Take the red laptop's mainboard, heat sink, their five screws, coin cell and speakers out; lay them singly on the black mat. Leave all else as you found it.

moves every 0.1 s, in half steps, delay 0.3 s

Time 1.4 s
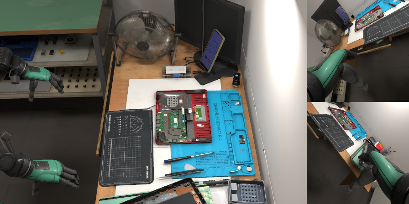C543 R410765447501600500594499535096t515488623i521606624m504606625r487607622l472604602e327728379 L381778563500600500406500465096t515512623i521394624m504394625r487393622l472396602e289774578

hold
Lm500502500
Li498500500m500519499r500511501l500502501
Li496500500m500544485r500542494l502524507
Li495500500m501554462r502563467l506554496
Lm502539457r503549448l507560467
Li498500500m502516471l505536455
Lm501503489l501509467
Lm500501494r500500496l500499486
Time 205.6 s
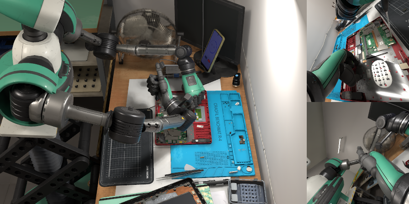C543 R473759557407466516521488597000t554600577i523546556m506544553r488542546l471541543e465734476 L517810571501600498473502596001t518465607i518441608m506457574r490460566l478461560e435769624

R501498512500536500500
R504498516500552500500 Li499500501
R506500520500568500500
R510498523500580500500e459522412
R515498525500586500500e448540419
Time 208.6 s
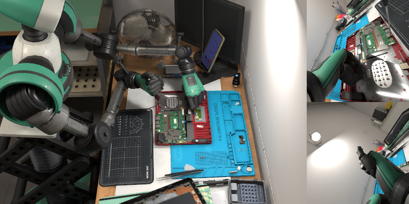C543 R497757559594465504501489401000t554600577i523546556m506544553r488542546l471541543e433776504 L517810571501600498473502596001t518465607i518442608m506457574r490460566l478461560e435769624

hold
R502504500500498502500
R502506498500494502500
R502506498500492500500
R502504500500492500500
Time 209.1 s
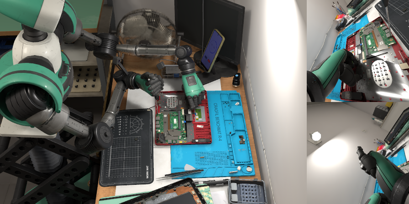C543 R497758559593465506502489401000t554600577i523546556m506544553r488542546l471541543e433775503 L517810571501600498473502596001t518465607i518442608m506457574r490460566l478461560e435769624

R500504502500494500500
R500504502500496500500
R500504502500496500500
R502504502500494500500
R502504502m500502499l500501499
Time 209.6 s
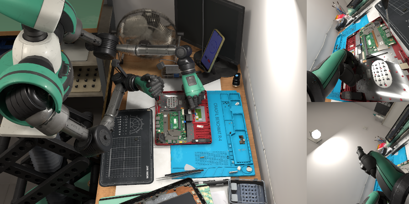C543 R497759559593465511508489401000t554600577i523546556m506544553r488542546l471541543e433776500 L517810571501600498473502596001t518465607i518442608m506457574r490460566l478461560e435769624

Ri500501499m500501500r500501502l500501502
hold
Rr499501501
Rr499501499l500501500
R502498500i501502499m499503499r500502497l500501497
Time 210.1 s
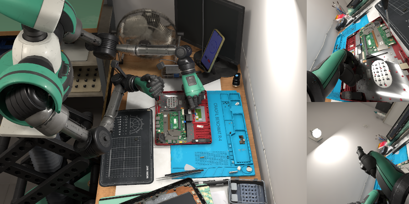C543 R497759560593465514510489401000t554600577i523546556m506544553r488542548l471540545e433776499 L517810571501600498473502596001t518465607i518441608m506457574r490460566l478461560e435769624

R502492500500502498500
R504490498500508498500
R504492498500514498500m500502499 Li499498501
R504496498500516498500
R502500496500516500500
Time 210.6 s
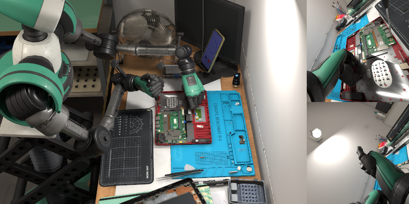C543 R497758560593465512508489401000t554600577i523546556m505544553r488542546l471540543e433776500 L517810571501600498473502596001t518465607i518442608m506457574r490460566l478461560e435769624

R502500498500508500500
R502502500500498500500
R502502502500492500500
R500504502500490502500
R500504504500492502500
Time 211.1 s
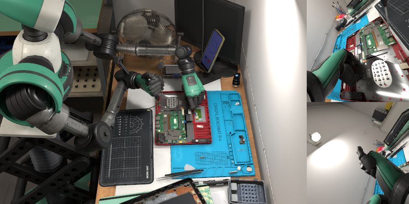C543 R498757559593464504500488401000t554600577i523546556m505544553r488542546l471540543e433775503 L517810571501600498473502596001t518465607i518441608m506457574r490460566l478461560e435769624

R500504502500492500500
R500504502500494500500e505498491
R502504502500494500500
R502504502500494500500
hold
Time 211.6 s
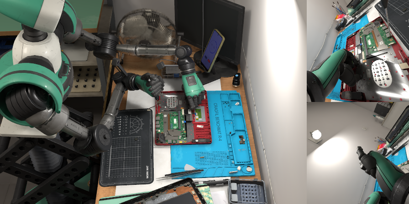C543 R497758560593465511507488401000t554600577i523546556m505544553r488542546l471540543e433776501 L517810571501600498473502596001t518465607i518441608m506457574r490460566l478461560e435769624

Li499499502
R502502500500498500500
hold
hold
Ri500501499m500501500r500501502l500500502
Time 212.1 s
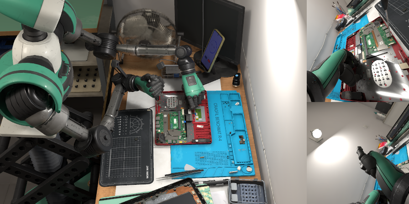C543 R497759560593465513510488401000t554600577i523546556m505544553r488542546l471540543e433776499 L517810571501600498473502596001t518465607i518441608m506457574r490460566l478461560e435769624

R502502502
hold
R502502504500494500500m500502499r499501499l500501500
R502504504500486500500i500502498m500503499r499502497l499502497
R501502506500474498500
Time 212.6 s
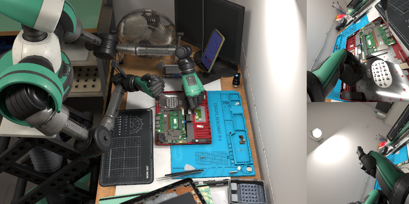C543 R497759560593465514510488401000t554600577i523546557m505544553r488542548l471540545e433776499 L517810571501600498473502596001t518465607i518441608m506457574r490460566l478461560e435769624

R497502508502466498500
R495504511502462498500 Li500499501
R495504511500460498500
R495504509500460498500l500501499
R493504509500460498500
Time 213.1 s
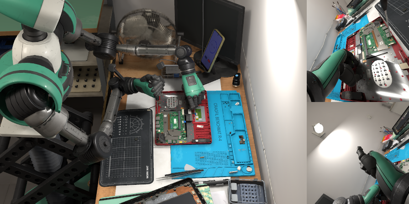C543 R497759563587465534532489406000t554600577i523546556m505544553r487542546l471540543e433777491 L517810571501600498473502596001t518465607i518441608m506457574r490460566l478461560e435769624

R493502509500460498500
R493502509500460498500
R493504507502460500500 Li499499501
R491504507502460500500
R490504505500460498500
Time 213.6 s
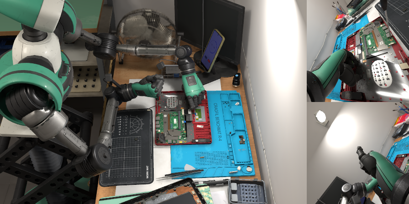C543 R494759566571465561562488422000t554600577i523546556m505544553r487542546l471540543e435776476 L517810571501600498473502596001t518465607i518441608m506457574r490460566l478461560e435769624

R490504505500460498500
R490504505500460500500
R490504505502460500500
R488504503502458500500
R488504501500458500500
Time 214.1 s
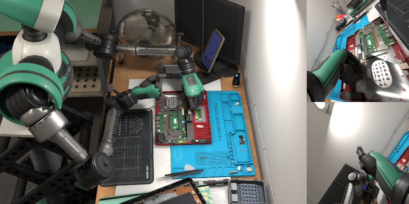C543 R491759569547465581584488447000t554600577i523546556m505544553r487542546l471540543e437770463 L517810571501600498473502596001t518465607i518441608m506457574r490460566l478461560e435769624

R488504501500460500500
R490504501500462500500
R492504501500466500500
R494506499500474500500
R498506498502486500500
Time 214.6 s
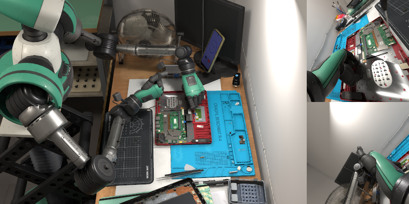C543 R487759570517465592597488478000t554600577i523546556m505544553r487542546l471540543e440762453 L517810571501600498473502596001t518465607i518441608m506457574r490460566l478461560e435769624

hold
hold
hold
R502504500
R502504500500498502500
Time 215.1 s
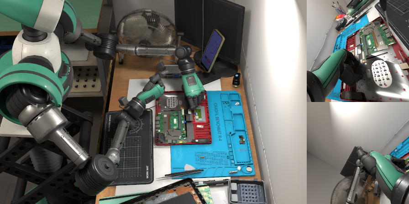C543 R485759570505465594599488490000t554600577i523546556m505544553r487542546l471540544e442759451 L517810571501600498473502596001t518465607i518441608m506457574r490460566l478461560e435769624

R500504500500492502500
R498504500502484500500
R494504499502474500500
R492504497500466502500
R492504497500462502500
R492504497500460500500
R491504495500460500500
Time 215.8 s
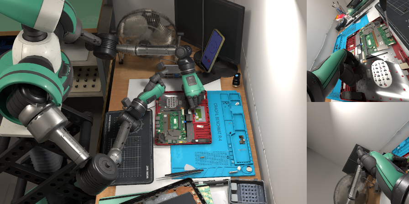C543 R483759569493465594599488503000t554600577i523546556m505544553r487542546l471540543e444754449 L517810571501600498473502596001t518465607i518441608m506457574r490460566l478461560e435769624

R493504495500460502500
R493504495500460502500
R491504493500460500500
R493504493500460500500
R493504493500460502500
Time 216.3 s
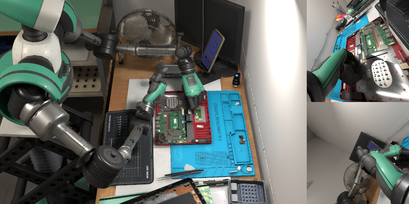C543 R480758568466465587594488532000t554600577i523546556m505544553r487542546l471540543e450746449 L517810571501600498473502596001t518465607i518441608m506457574r490460566l478461560e435769624

R495504492500460502500
R495504490500460500500
R495504490500460500500
R495504490500460502500
R497504490500460502500
